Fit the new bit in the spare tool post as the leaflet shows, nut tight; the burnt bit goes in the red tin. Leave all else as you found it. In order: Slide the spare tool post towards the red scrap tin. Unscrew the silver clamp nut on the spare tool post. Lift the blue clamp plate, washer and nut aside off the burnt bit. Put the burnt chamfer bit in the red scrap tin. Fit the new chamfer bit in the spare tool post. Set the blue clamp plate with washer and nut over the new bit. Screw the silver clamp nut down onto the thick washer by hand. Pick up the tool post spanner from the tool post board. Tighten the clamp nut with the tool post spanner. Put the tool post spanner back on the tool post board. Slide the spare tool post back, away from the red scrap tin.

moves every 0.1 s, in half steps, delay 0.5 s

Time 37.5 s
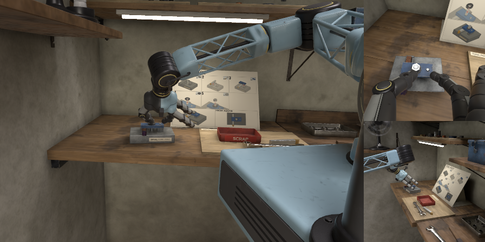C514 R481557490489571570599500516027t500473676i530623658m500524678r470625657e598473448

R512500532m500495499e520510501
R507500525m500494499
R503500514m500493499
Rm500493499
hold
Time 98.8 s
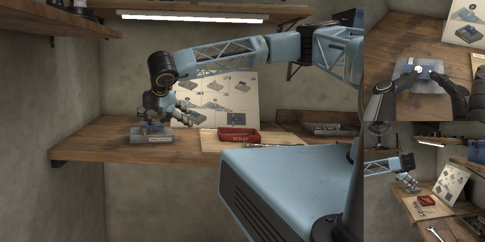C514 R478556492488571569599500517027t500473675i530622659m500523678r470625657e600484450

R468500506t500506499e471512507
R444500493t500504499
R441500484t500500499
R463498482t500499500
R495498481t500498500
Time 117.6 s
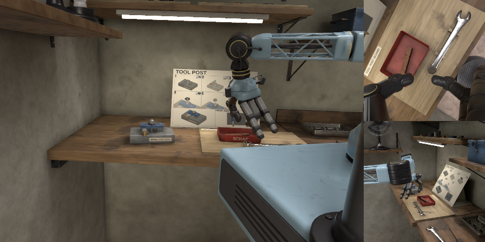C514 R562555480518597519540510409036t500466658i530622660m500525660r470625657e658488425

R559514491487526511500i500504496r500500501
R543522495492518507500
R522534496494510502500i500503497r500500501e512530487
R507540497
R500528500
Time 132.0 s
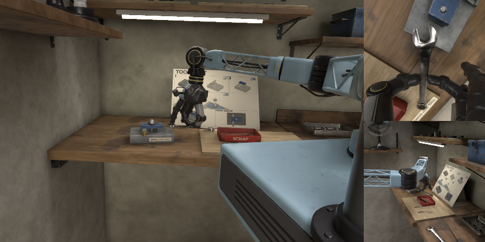C514 R512567510492600500447496585012t500480658i530595676m500516661r470603673e615508448

hold
R500500500
hold
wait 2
R500498500
Rt500508496m500486493
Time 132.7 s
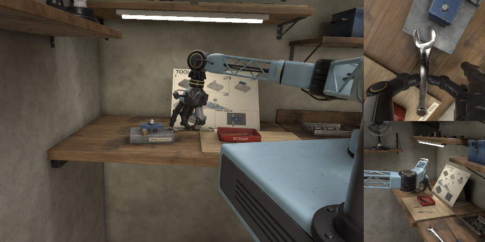C514 R512570510489599498447496585012t500480658i530595676m500516661r470603673e616511448

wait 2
R500500500t500506497m500490495r500503498
Rt500502499m500497499r500501499
Rt500499500m500501500r500501500
hold
Rt500499500m500502500
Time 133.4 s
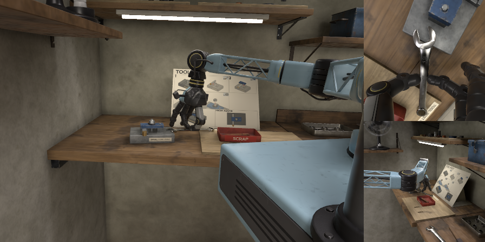C514 R512570510489599498447496585012t500480658i530595676m500515661r470603673e616511448

Rt500497500i500507497m500504500r500506496
Rt500495500i500518490m500506500r500513491
Ri500520488m500506499r500516488
Ri500518488r500512491
Ri500513491r500510492
Ri500509493r500506495
hold
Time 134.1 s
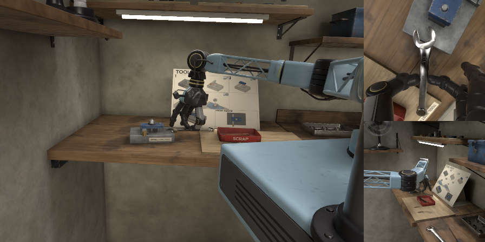C514 R512570510489599498447496585015t500479658i530596676m500517661r470604672e616511448

R500502500i500503498r500501499
R500508500r500502498
R503514501499502503500r500503497
R503516503
R504512505498502501500i500501499
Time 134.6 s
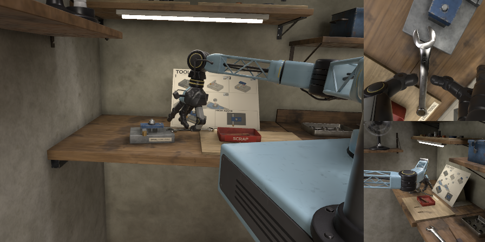C514 R512570510489599498447496585025t500475658i530622660m500523660r470623658e616511448

R501506504500502500500
R500502500r500504496
Ri500502498
hold
Rt500503500m500498500r500503498
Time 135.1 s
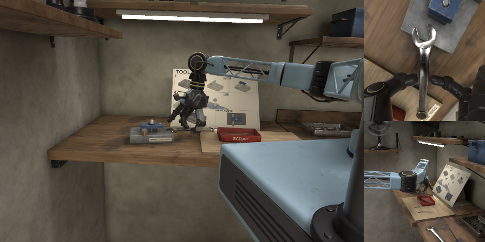C514 R512572510488599498448496585025t500474658i530623658m500523660r470622659e616512448

Rt500505500i500502498m500495500
R500498500t500505500
Rt500499500m500495500
Rm500495500
Rt500501498i500502498m500497498r500499501
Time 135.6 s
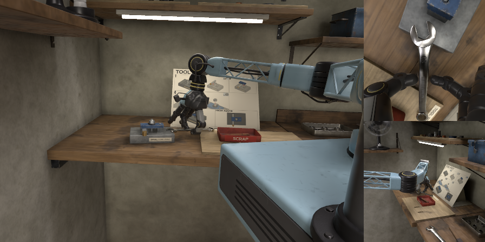C514 R512573510488599498449496586025t500474658i530623659m500523660r470622659e616512448

Rt500505497i500499501m500494496r500494505
Rt500508496i500495504m500491494r500493506
Ri500492506m500491495r500492506
Rt500507497i500491507m500490495r500492506
Ri500492506r500492506
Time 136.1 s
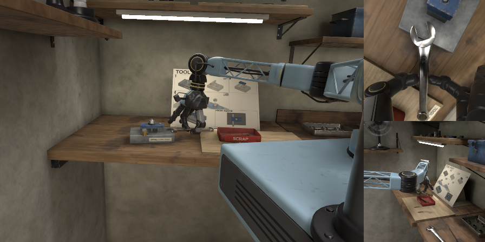C514 R512573511488599498449496586018t500476659i530622659m500517661r470625657e616512448

Rt500507497i500492505r500492505
Rr500492505
Ri500495503r500492505
Ri500493504r500492505
R500496500r500492505
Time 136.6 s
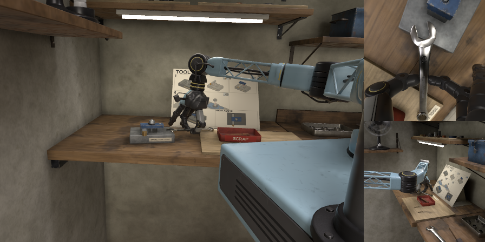C514 R512573510488599498449496586015t500478657i530614666m500516659r470614665e616512448

R500490500r500493503e499502503
R498480501499500498500i500497501
R496466500500496494500
R490452502503494490500i500497501r500498501
R485448501502494489500i500496501
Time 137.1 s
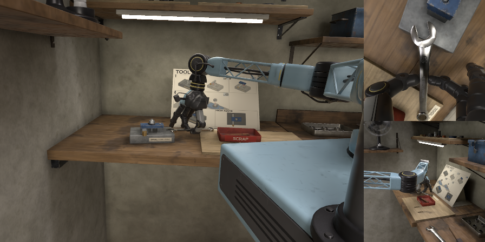C514 R512573510488599498449496586015t500479657i530603673m500517659r470602673e616512448

R484450504501492487500
R476456505502490489500
R470466505501488491500
R460480508500486496500
R453490511501486497500e446500510
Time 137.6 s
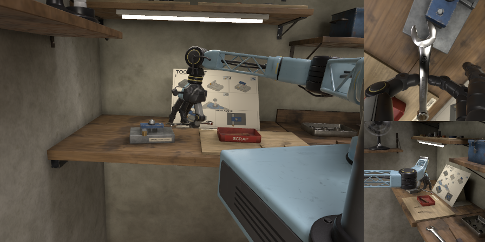C514 R511566511492600498446497584015t500479657i530598675m500517659r470596676e614508449

R447498511502484499500e445502508
R445500512502484499500e445498506
R447498511502484499500
R450496510500486500500
R471500507
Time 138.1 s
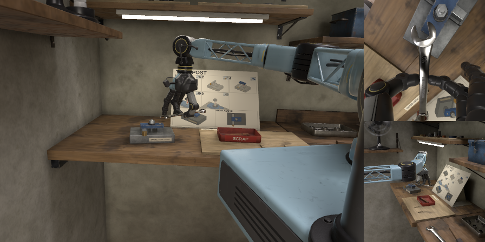C514 R503557512500600499438501578015t500479657i530594676m500517659r470595676e602499451

R491500504501496502500
R502498499
hold
hold
R501498497 B502500500
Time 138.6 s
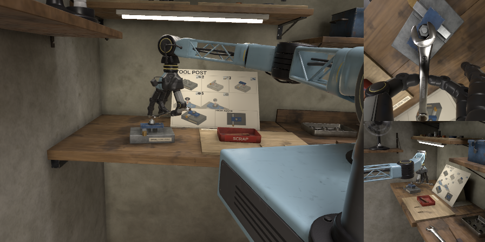C514 R490557515501600499428502569015t500479657i530595676m500517659r470595676e587499453

R504498492 B504500500
R503500486 B507500500
R506500481 B509500500
R506498476 B512500500
R507498474 B513500500
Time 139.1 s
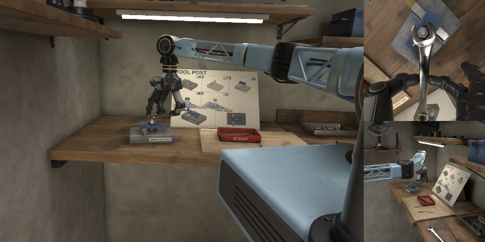C514 R489557515500600499427501568014t500479657i530595676m500517659r470595676e586499453

R507498472 B515500500
R508498469 B515500500
R508498469 B516500500
R508500469e519508499 B515500500
R507498472 B515500500
